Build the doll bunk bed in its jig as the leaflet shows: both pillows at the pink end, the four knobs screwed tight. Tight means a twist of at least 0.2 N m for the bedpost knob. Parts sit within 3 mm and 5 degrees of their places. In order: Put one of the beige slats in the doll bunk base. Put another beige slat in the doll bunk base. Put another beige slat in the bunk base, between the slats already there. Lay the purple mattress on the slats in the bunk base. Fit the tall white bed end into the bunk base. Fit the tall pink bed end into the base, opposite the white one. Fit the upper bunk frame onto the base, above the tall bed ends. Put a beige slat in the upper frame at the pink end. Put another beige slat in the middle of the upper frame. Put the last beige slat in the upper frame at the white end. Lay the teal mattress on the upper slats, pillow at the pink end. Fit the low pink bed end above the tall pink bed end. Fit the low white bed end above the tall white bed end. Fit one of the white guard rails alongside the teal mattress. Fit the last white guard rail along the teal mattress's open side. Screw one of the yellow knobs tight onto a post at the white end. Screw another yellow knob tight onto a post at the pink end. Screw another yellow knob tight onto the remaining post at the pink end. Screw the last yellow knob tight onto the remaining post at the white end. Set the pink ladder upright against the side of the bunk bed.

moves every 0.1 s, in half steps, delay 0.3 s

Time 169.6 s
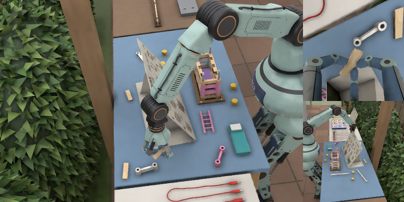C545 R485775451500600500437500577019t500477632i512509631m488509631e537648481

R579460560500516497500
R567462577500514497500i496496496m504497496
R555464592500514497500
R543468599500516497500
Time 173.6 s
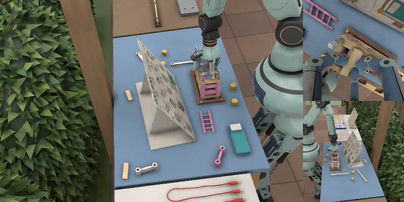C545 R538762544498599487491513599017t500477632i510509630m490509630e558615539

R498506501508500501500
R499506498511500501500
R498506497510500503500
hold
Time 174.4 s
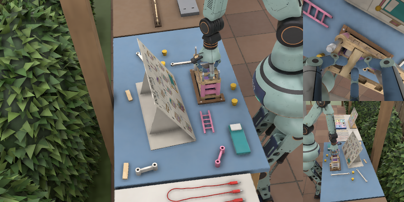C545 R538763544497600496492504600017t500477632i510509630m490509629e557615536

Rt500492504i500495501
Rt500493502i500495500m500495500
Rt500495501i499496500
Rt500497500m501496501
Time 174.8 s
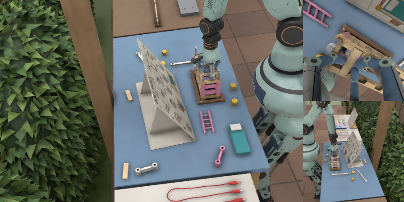C545 R538763544497600496491503600018t500472635i510506631m491507628e558615536

hold
Rt500502500i497500501m503499501
Rt500505499i496501501
Rt500507498i496502500m503501500
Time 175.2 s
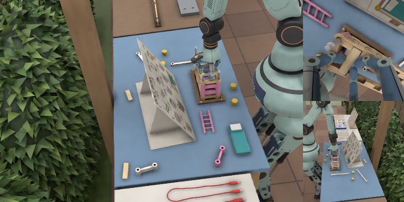C545 R538763544497600496492504600018t500469635i509505632m492505629e558615536

Rt500504499i496501500m503500500
Rt500501499i497499500
Ri498498500m501498500
R494500502i500499500m500499500
R494494502t500499500i502501499m499501500
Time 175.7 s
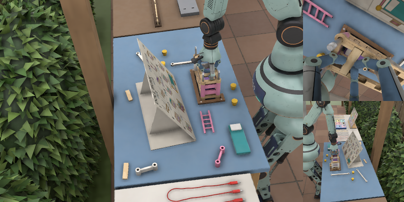C545 R538763544497600496491503600015t500474634i506507633m493507629e558615536

R494486502t500497500i504502499m497502500
R497478502500500500500t500495500i505503499m495503500
R501472502t500491502i518509500m485508502
R500464500t500497500m485507503
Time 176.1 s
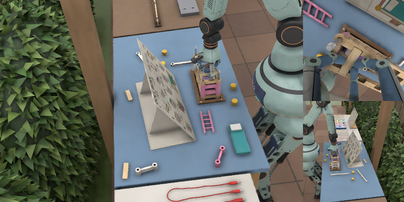C545 R538762544497600496492504600015t500473634i507507634m492507630e558615536

R500448500t500501499i513506500
R502430499t500504498i506502500m494502501
R503422500t500503498
R503430500
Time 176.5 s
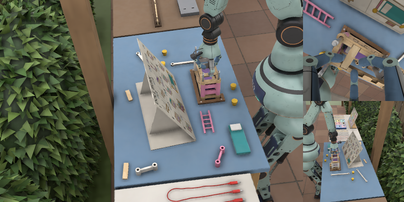C545 R537755544497600496492504600041t500466635i522514633m479514632e567609533

R500448500m499500500
R498464501
R498484501
R500496500
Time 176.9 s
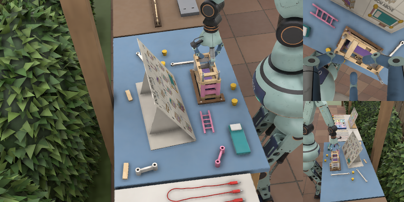C545 R538739544497600496492504600044t500469633i526515633m475515632e582602527

hold
hold
B503500500
B512499501
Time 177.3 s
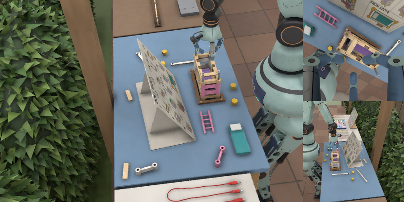C545 R538736544497600496491504600044t500470633i526515633m474515632e584601526

B519498502
B518498502
hold
hold
hold
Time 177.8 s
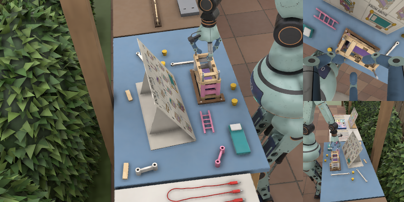C545 R532736544497600496491504600044t500470633i526515633m474515632e578601527

hold
hold
hold
hold
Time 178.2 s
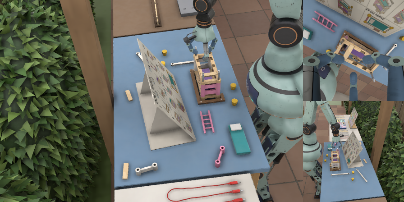C545 R532736544497600496491504600044t500470633i526515633m474515632e578601527

hold
hold
hold
R497490490500494500500
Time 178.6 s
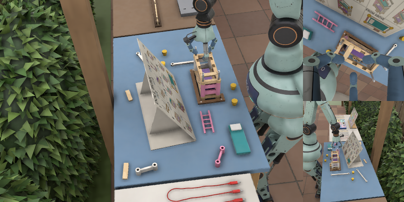C545 R531736544497600496491504600044t500470633i526515633m474515632e578601527

R496482475500486500500
R492488455500468500500
R487500436500450500500
R483508427500440500500
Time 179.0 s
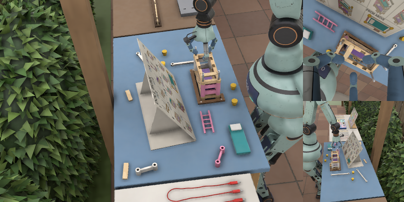C545 R531735543497600496488504599044t500470633i526515633m474515632e580601525

R482512422499436498500
R483516421497436500500
R485518423498436501500
R483518421498436501500
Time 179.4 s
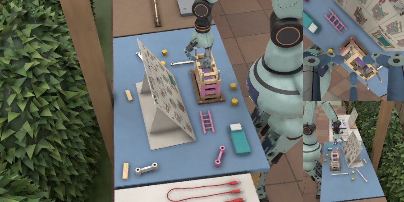C545 R528735529499600496452503588044t500470633i526515633m474515632e577601522

R483518421497436500500
R483518421499436498500
R483518421500434500500
R483518421498436501500
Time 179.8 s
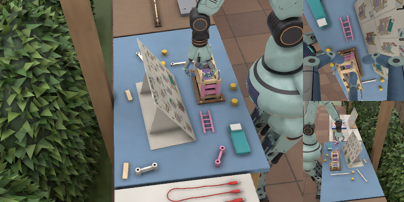C545 R524739512502600496417504556044t500470633i526515633m474515632e571604517

R485518423497438500500
R485520423497436500500
R483518424497436500500
R483518421500436500500
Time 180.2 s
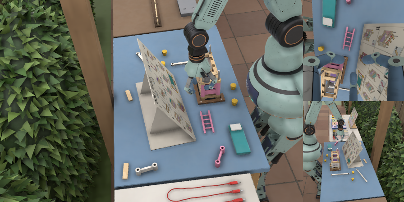C545 R521743496504600498401504511044t500470633i526515633m474515632e563607510

R485518423500438500500
R483518424498438501500
R480518424498438501500
R477518426500438500500
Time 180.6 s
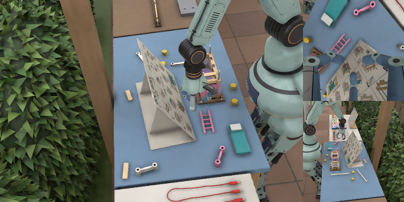C545 R517747479505600500407505463044t500470633i526515633m474515632e557613500

R473520427500436500500
R470520430497436500500
R464520432498438501500
R457522437498436501500
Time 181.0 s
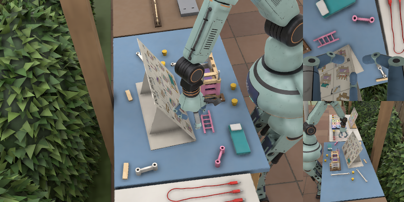C545 R512751463505600502435505424044t500470633i526515633m474515632e552620490

R451524442500436500500
R442524449500436500500
R435522457498436501500
R431522468498436501500
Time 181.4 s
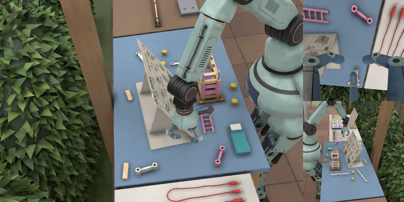C545 R503755449504600504477505403044t500470633i526515633m474515632e546629481

R429522478500436503500
R426522487500438503500
R422520495500436503500
R422518501498436501500
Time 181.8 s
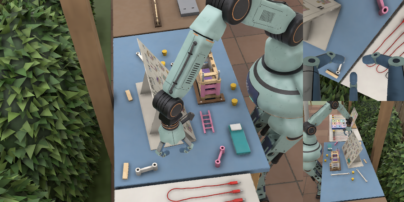C545 R489761440503600505525504403044t500470633i526515633m474515632e538641476

R421518504498436501500
R421520507500438503500
R424522507500438503500
R425526506501436502500
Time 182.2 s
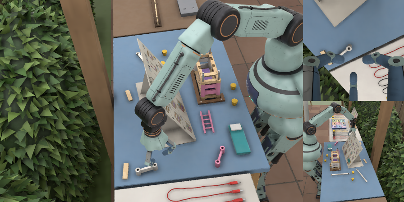C545 R472765439500600505567504426044t500470633i526515633m474515632e531653476

R428532506501436502500
R438540506500440503500
R450546504500446503500
R468544502500462503500
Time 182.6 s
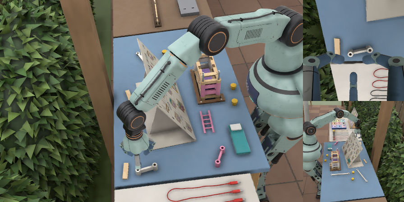C545 R456770441498600504594504465044t500470633i526515633m474515632e524670476

R487536500498482501500
R497520500
hold
hold
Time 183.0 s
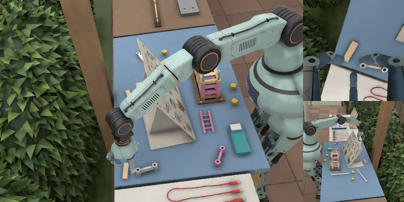C545 R447778442496600503600504496044t500470633i526515633m474515632e521683477

R497512500
R496528501500502500500
R496542501
R497546500500502503500
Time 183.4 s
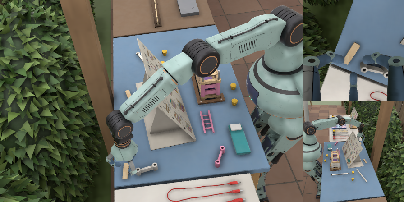C545 R447781442496600502600504499044t500470633i526515633m474515632e521686477

R497538500
R500526500
R500514500
hold
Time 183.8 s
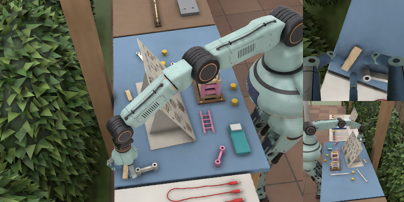C545 R446790442495600503600505498044t500470633i526515633m474515632e521695477

hold
Rt500503500i496497500m503498501
hold
Rt500506500m504498501
Rt500505500i496498500m504498501
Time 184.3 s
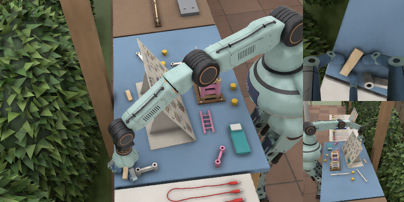C545 R446792442495600502600505498043t500470633i526515632m475514632e521696477

Rt500504500i496498500
Rt500503500m503498501
Rt500503500i496498501m503498501
Rt500498500i496498501m503498501
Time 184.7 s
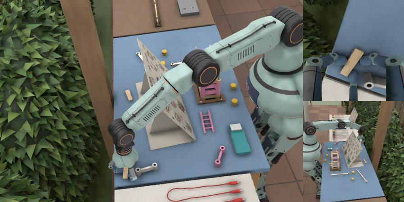C545 R446792442495600502600505498031t500476633i520512632m479512632e521696477

Rt500498500i501500501m504498501
Ri502501500
Rm504498501
Ri502501500m504498500
Rt500503499i498498499m501499499
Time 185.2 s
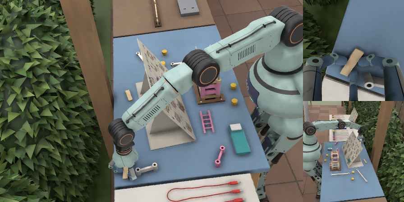C545 R446792442495600502600505498027t500475633i517510633m483510632e521696477

Rt500505498i494496497m502498498
Rt500507497i492495496m504497497
Rm505497497
Rt500507497m505496497
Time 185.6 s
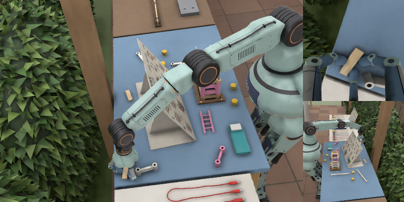C545 R446792442495600502600505498025t500475633i518510632m486509632e521696477

Ri498496498
Ri498495499
hold
hold
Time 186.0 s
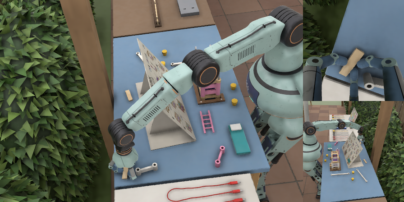C545 R446792442495600502600505498020t500477632i513510630m488509631e521696477

R500492500
R500480500500502500500i499495498m502495498
R502464499500506500500
R507448499500510500500
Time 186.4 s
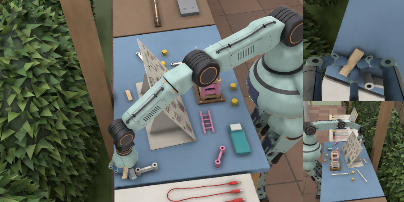C545 R446791442495600503600505498019t500477632i513510631m489509631e521695477

R527432499500516500500
R549422497500520500500
R573430495500522500500
R590448495500522497500m500494498
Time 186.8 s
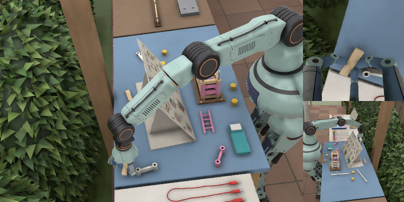C545 R448781442495600503599506490019t500477632i513509631m489509631e522681477

R602462493500524497500
R605474493502524499500
R607480496502524499500
R608480504499524498500i500495499m500494498
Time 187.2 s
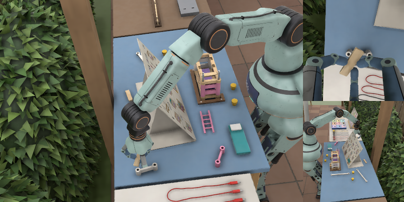C545 R467769440495600503596506473019t500477632i513509631m489509631e530655476

R603478517499524498500
R599478534502524499500
R588478550502522499500
R578478566500522497500
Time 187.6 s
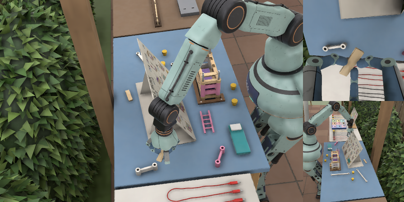C545 R490764441495600504590506456019t500477632i513509631m489509631e540638476

R568476579500524497500
R555478589502524499500
R545480595502524499500
R537480598502524499500
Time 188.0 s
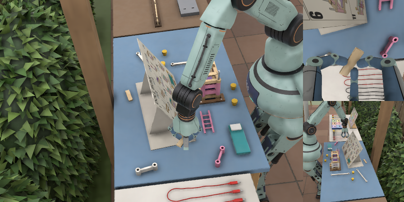C545 R507759455496600505581506441019t500477632i513509631m489509631e549625484

R530480602502524499500
R525482603502522499500
R523482607502524499500
R523482607502524499500
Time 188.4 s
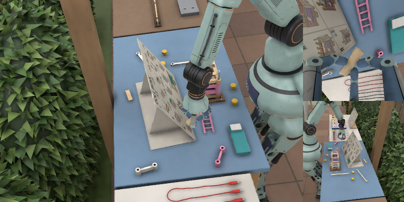C545 R516755473496600506570506429019t500477632i513509631m489509631e553617492

R524482604503524500500
R524482604503522500500
R524482604502522499500
R523480607502524499500
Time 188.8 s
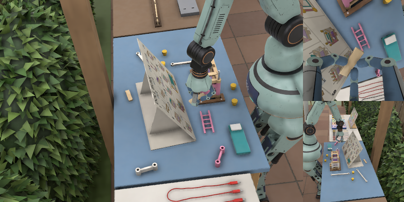C545 R522750498498600506555506417019t500477632i513509631m489509631e560609508

R522480605504524499500
R523482607504524499500
R522484605503524500500
R523488607503524500500
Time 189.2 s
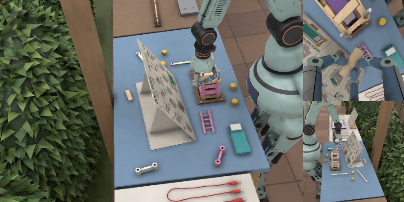C545 R528746521499600507539506408019t500477632i513509631m489509631e567605518

R524506604503522498500t500507496i501494498
R520530596503522498500
R513556571503522500500
R506572543503520500500
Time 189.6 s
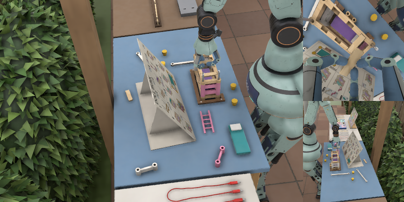C545 R534744543500600507523507403019t500477632i513509631m489509631e571604526

R501564520502514499500
R498542507
R498520501
R500506500
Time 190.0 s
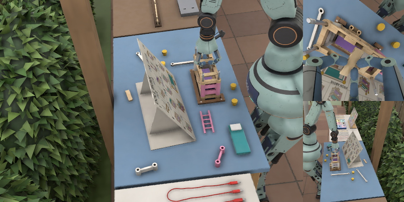C545 R536757553502600507509507401019t500477632i513509631m489509631e557611535

R500500500501500502500
hold
hold
R502502499504500492500
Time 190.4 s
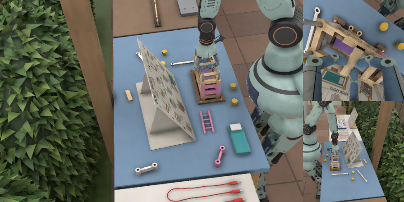C545 R536760553501600508508508401019t500477632i513509631m489509631e554613536

R506504498509502485500
R504506499507502489500
R500506500
R498504501
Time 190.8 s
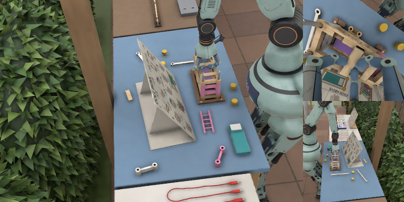C545 R537760553507599511508510401019t500477632i513509631m489509631e553614535

R496502501500500503500
R497502500499500506500
R499502498501500507500
R500502497
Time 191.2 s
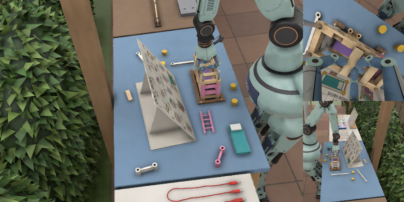C545 R537761553508599512508511401019t500477632i513509631m489509631e552615535

R499502496498498501500
R499502496
R500502497496500501500
R502504499493500501500
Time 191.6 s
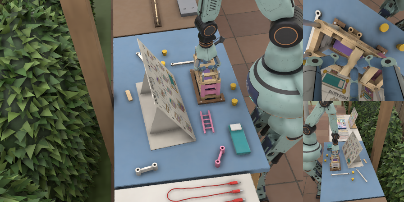C545 R537762553504599511508511401020t500477632i514509631m489509631e552615535

R503506500492500499500
R501508502490500497500
R501508502490500497500
R501508502m499494500
